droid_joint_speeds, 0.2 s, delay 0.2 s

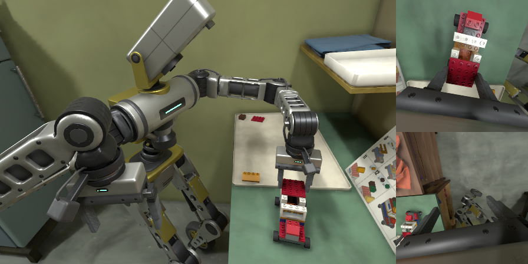R joints 118 83 -85 124 -67 115 -79, 288 -340 270, 0 0 -100, -81 -59 0, 110. L joints 82 23 -80 87 -97 96 -9, 479 77 109, 0 0 -100, -95 -31 0, 62. Torso joints 350. Base. Camera 587 -455 609, -56 66 -51, 80 60 -10

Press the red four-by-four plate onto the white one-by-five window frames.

[0.00, 0.00, 0.00, 0.00, 0.00, 0.00, 0.00, 0.00, 0.02, -0.01, 0.01, -0.01, 0.01, 0.02, 0.00, 0.52, 0.000, 0.000, 0.000, 0.00]
